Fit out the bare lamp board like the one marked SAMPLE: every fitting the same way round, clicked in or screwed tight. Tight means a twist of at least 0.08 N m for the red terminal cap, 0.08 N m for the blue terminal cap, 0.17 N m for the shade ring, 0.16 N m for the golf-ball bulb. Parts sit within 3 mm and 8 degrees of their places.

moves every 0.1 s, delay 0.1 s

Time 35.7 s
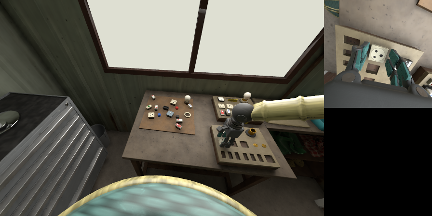C545 R588654341500600500510500600055e662524280

R477493532500503500500
R469500544500505500500
R465503550500505500500
R464504551500505500500
R463504552500506501504
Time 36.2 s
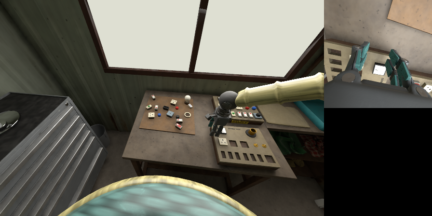C545 R575651359500600500516500599055e649521299

R462504553501506501500
R463504553501505500500
R463503553501505500500
R463503553501505500500
R463504553501505500500
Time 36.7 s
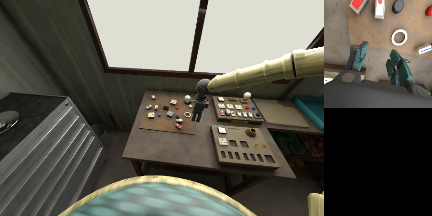C545 R555653388500600499526501597059e627526323

R464504553501506501500
R464504553501506501500
R464504552501505500500
R465504551502505500500
R468504547502505500500
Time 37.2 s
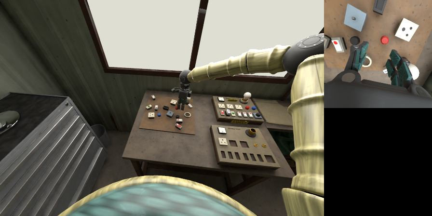C545 R534655417500600499536501593059e604537341

R477504535501504500500
R487505521
R495503510
hold
R500500500501501500500
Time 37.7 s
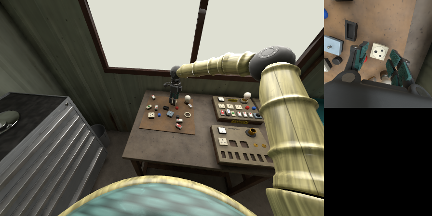C545 R523658433500600499541501591059e590547349

hold
hold
R500504500
R500508499
R500510499
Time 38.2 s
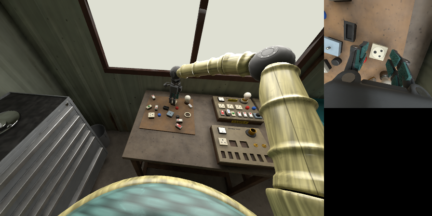C545 R523658433500600500542500591059e590547349

R500509500
hold
R500501500
R500500500500500500473
hold
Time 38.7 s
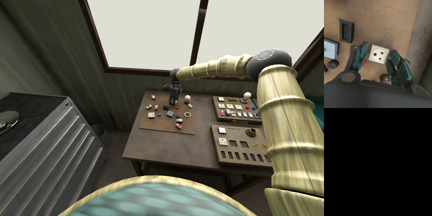C545 R523662433500600500542500591058e590549350

hold
hold
hold
hold
R500492500
R501482498500501500500
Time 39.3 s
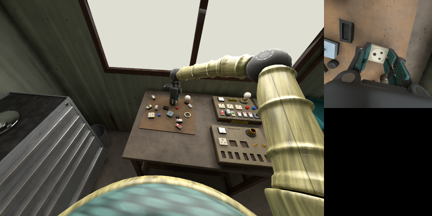C545 R523662433500600500542500591044e590549350

R507473491500507500500e508475491
R515470481500515500500
R526478469500526500500
R535490460499535500500
R540496455499539500500
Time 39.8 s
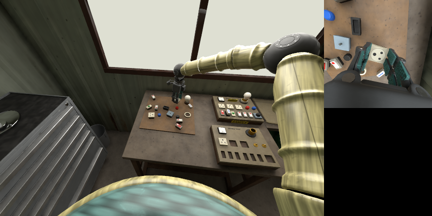C545 R530650425500600501561499579044e597535344

R540496453499540500500e526463471
R539496453499540500500e522463470
R539496453499540501500e519464470
R540496453499541500500
R541496453498541500500
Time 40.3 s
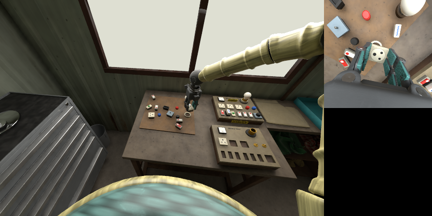C545 R552648400500600501599500516044e611514328

R540496453498540500500
R540496454499540500500
R540496454499540500500e500466469
R540496453499540500500e497467469
R540496454499540499500e496470470
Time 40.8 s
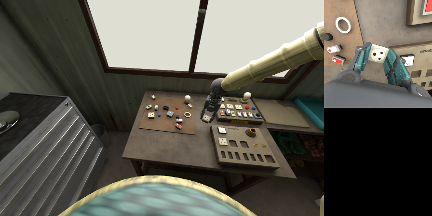C545 R574646374499600500582501442044e616496310

R540496453499540499500e494472471
R540496453499540499500e493473473
R540497454499540499500e492476476
R535502460499535500500e491483484
R528508468499528500500e491491495
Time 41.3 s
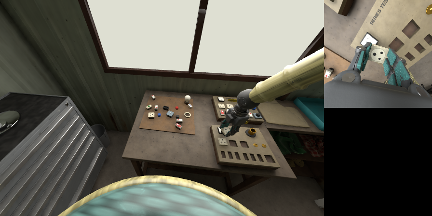C545 R595644349500600501519501402044e615481294

R517514481499517499500e491500507
R508517493499507499500
R502512499
hold
hold
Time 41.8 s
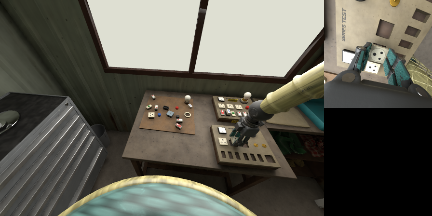C545 R604651339500600499491499400044e612481296

hold
R499501500
R499504499500501500500
R499507499
R500509500
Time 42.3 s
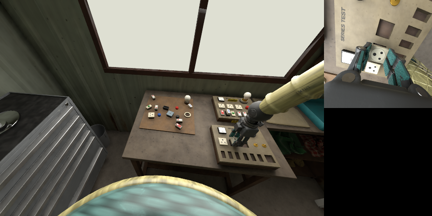C545 R603652339500600500490500401044e611482298

R500512500
R500514500
R500514500
R499515500
R500516500
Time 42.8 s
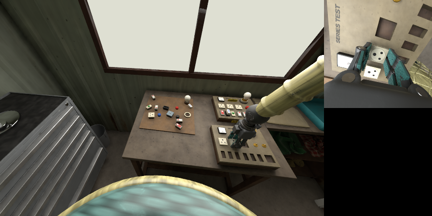C545 R604656340501600499490499401044e610484302

R500514500
R500507499
R500499499
R500497499
hold
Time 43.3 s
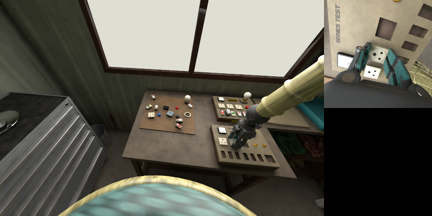C545 R603656339500600500490500401044e609484301

hold
R500497500500500500511
hold
hold
hold
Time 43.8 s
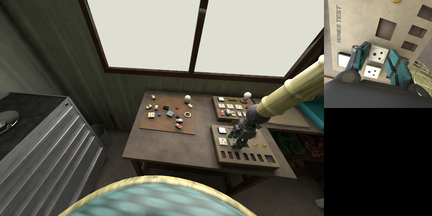C545 R604655339501600500490500401055e609483301

R499496501
R497488501500499500500
R489485504500495500500
R475489511500490500500
R461496519500485500500
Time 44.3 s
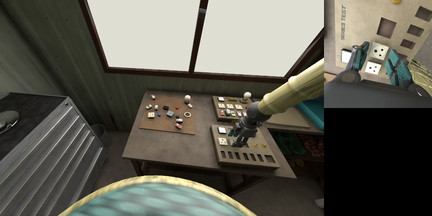C545 R602651340500600500493500400055e610481298

R449501525500481500500
R444503526500478500500
R443503526500477500500
R443504526500478501504e479512525
R443504527500478501500e480513524
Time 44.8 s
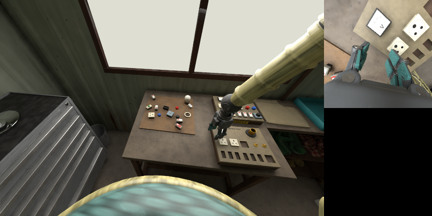C545 R575651353501600500529500404055e597484309

R442503527500477501500e481515524
R443503526500477501500
R443503527501477501500
R444503527501478501500
R443503527500478501500
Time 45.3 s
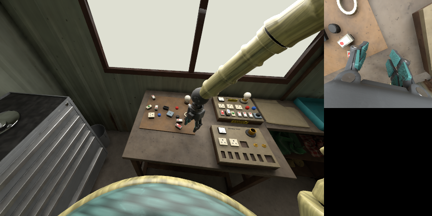C545 R541653369501600500570500429059e584495325

R443503527500478500500
R444504527501477500500e477524523
R444504526501477501500e477525522
R444503526500478501500e477527521
R444503527500478501500
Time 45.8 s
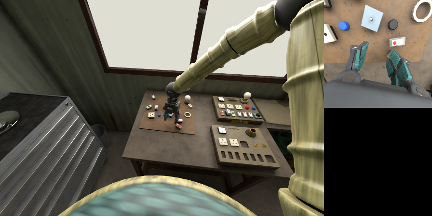C545 R510655383501600499594499465059e572509337

R445503526501478501500
R447503525501479501500
R456504521501483500500
R472506514501489500500
R486505507501494501500
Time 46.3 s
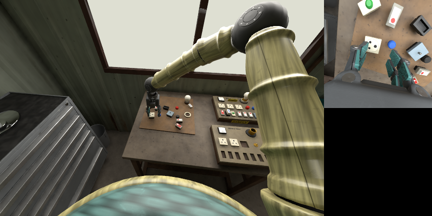C545 R484656395501600499600499499059e561522345

R495502502
hold
hold
hold
hold
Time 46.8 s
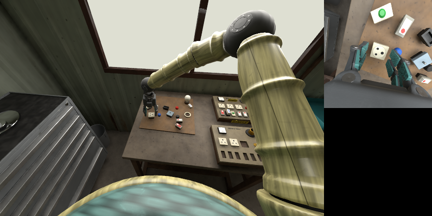C545 R480657397500600500600500504059e559525347

hold
R501500500
hold
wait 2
R501503501
R501508501
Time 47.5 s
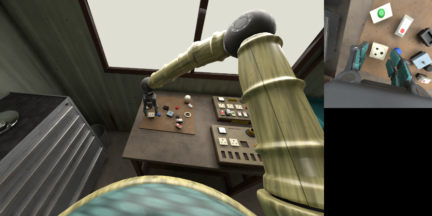C545 R481658398500600500600500504059e559525347

R501510501
R500509500
hold
hold
R500500500
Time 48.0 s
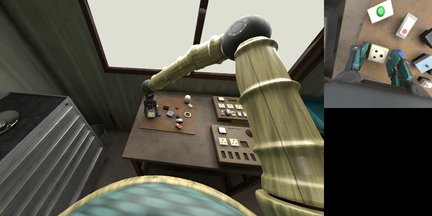C545 R481662398500600500600500504059e559527348

R500501500500500500473
hold
hold
hold
hold
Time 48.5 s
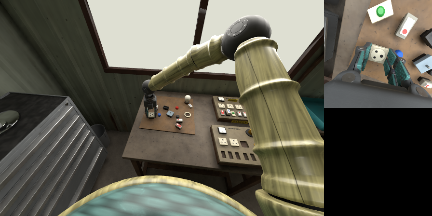C545 R481662398500600500600500504044e559527348

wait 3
R500491500e499492497
R502482499500499500500
R512474495500496500500
R524471490500493500500
R539479483500489500500
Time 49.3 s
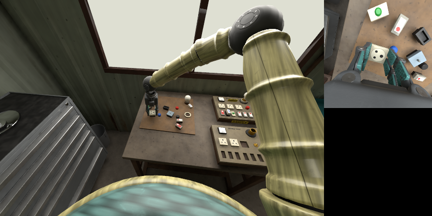C545 R485654396500600500600500508044e562522345

R550490478500485499500
R555496476499484499500e549487484
R556497476499484500500e550489482
R555497476499484500500
R556497475499483499500
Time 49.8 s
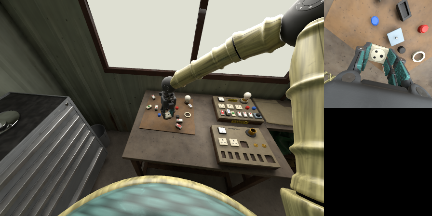C545 R515649383499600500592501539044e593512334

R556497475500483499500
R556497476500484499500
R556497476499484499500
R556498476499483499500
R556497476500483499500e548499464
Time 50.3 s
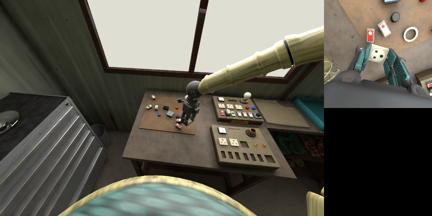C545 R543647371499600500577500563044e616511322

R556497476500484499500e547500460
R555496476500484499500e547504457
R556497476499484499500e547507455
R557497476499484499500e545508452
R557497475500484499500
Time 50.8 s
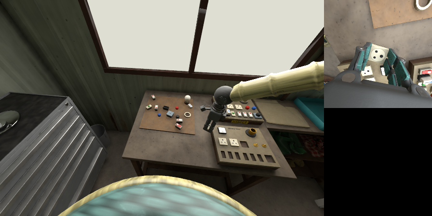C545 R574646358499600500554500584044e643513299

R556497475500484499500
R556497476499483499500
R556497476499483498500
R556498476499484498500
R550503478500486499500
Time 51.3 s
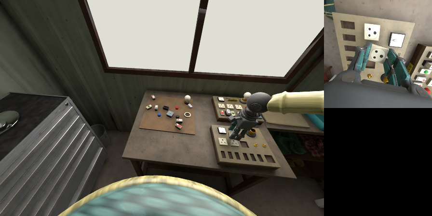C545 R604644344499600500525500597044e667522268

R542509482500488499500
R527514490499493498500
R511516497499497498500
R503510500
hold
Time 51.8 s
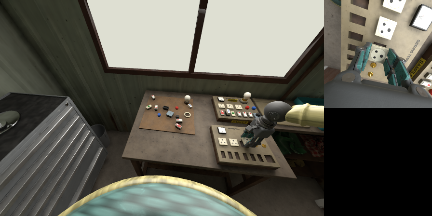C545 R619650338500600500509500600044e675532250

hold
hold
hold
hold
R498499500
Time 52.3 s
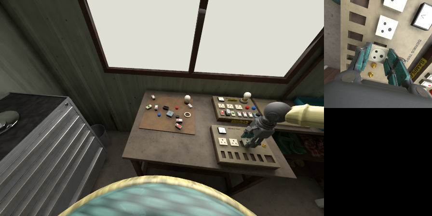C545 R619651338500600500509500600044e676532250

hold
R498500501
hold
R499499500
hold
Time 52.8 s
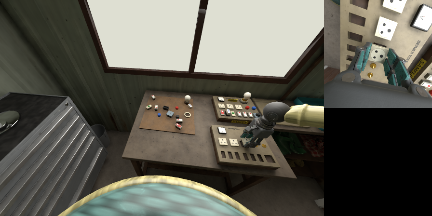C545 R619650338500600500509500600044e676532251

R499501500
R499503501
R499506502
R499508501
R499510500
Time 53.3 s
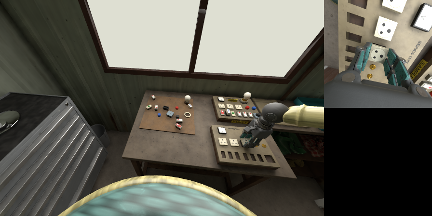C545 R619653338500600500509500600044e675532253

R500513500
R500515500
R499514500
R499515500501500500500
hold
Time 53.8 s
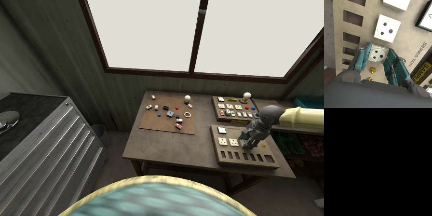C545 R619656339500600500509500600044e676533257

R500511500
R500502500
R499498500
R499497500
hold
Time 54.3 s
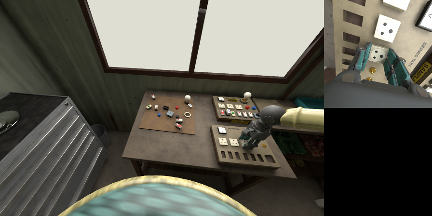C545 R618656338500600500510500600044e675533255

hold
R499497500500500500511
hold
hold
hold
R500495500
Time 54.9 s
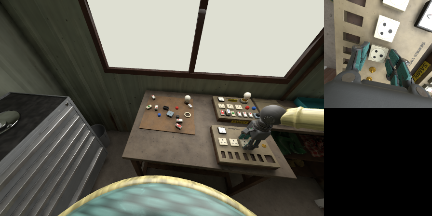C545 R619655338500600500510500600055e675533255

R498487502
R489482507
R476485516500501500500
R464492526500503500500
R454498534500504500500
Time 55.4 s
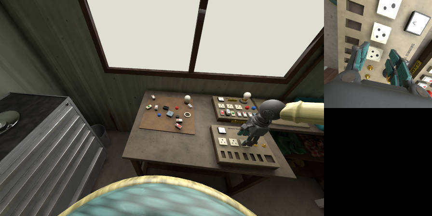C545 R614649342500600500510500599055e672528259

R449502536500504501500
R448503537500504501500
R448503537501504501483
R447503538501504501500
R447503538501504501500
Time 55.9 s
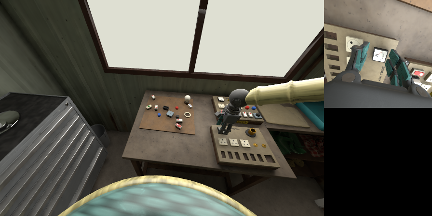C545 R587650361500600499518501598054e654520292

R447502538501504500500
R448502537501504500500
R448503537501504501500
R448503537501504501500
R449503538500504501500
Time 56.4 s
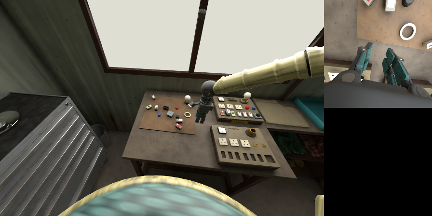C545 R556652383500600500526500597038e625522323

R449502538501504501500
R448502538501504500500
R449503537501504500500
R449503537501504500500
R450503536501504500500e453516525
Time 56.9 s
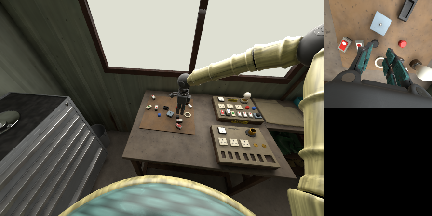C545 R530653401500600499533501595038e605528337

R452503535501504501500e454516522
R461505529
R477509518501501500500
R491509508501501500500
R499504503
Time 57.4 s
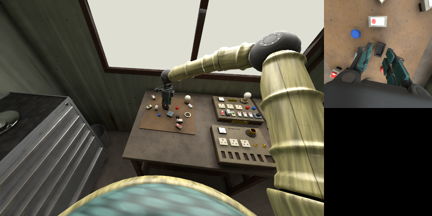C545 R507657417500600499538501593038e583538348

hold
hold
hold
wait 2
R501500500
hold
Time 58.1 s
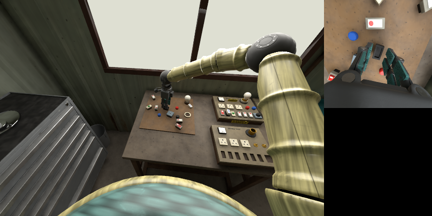C545 R507657418500600500538500592038e583538349

hold
hold
R500504500
R500508499
R500510499
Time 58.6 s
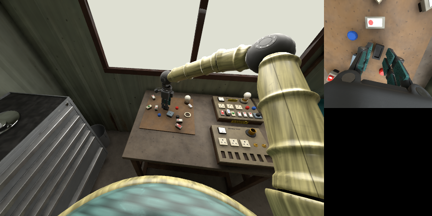C545 R508659418500600500538500592038e583538349

R500508500
R500504500
R500501500
R500500500500500500473
hold
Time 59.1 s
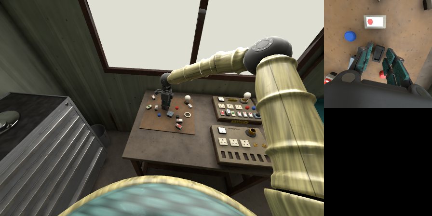C545 R508662418500600500538500592032e583540349

R500500500
hold
hold
hold
R500491499
R501479499
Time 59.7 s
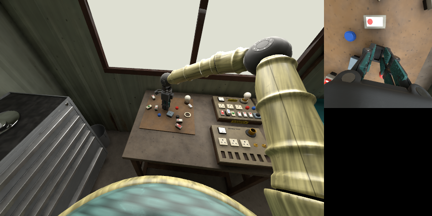C545 R508660417500600500538500592023e583539349

R504462496500501500500
R508452490500504500500e513466484
R520459476500509500500e522461478
R532475463499513500500e531464474
R539490456499516500500
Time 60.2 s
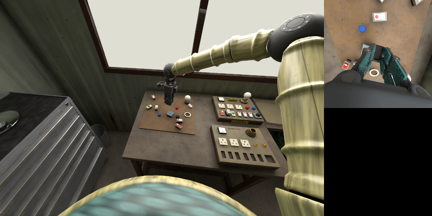C545 R517641408500600501549499587023e594522339

R542499453499518500500
R542503451499519500500
R543503451499519500500
R543503451499519500500
R543503451499519500500e526477468
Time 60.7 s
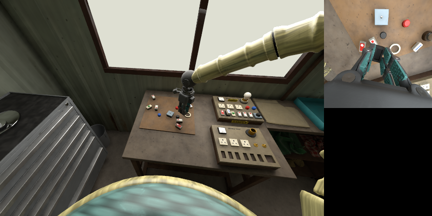C545 R537641384500600501574499568023e608510326

R543503451498518500500e523477467
R543503451498518499500e523479466
R543503451499519499500
R544503451499519499500
R543503451499519500500
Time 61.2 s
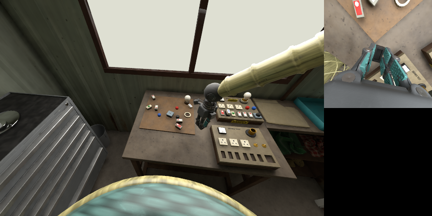C545 R563643355500600501594500535023e625496303

R543503451499519500500
R543503451499518499500
R543503451499518499500e516486459
R540505454499518499500e514488461
R535508459499516499500e513493469
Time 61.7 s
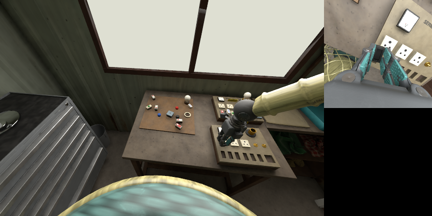C545 R586644329499600501600501501023e637490280

R524513473499510499500
R512516488499505499500
R504512497
R501504499
hold
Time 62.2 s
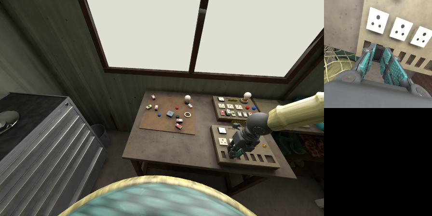C545 R593650322500600500600500491023e639490278

hold
R499500501
hold
R499501500
R500502499
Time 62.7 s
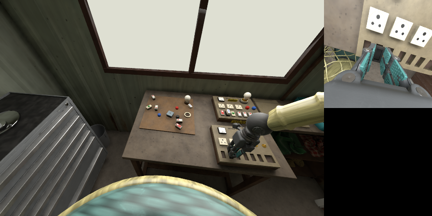C545 R593650322500600500600500491023e639490278

R500505500500501500500
R500508500
R500511500
R500513500
R500514500
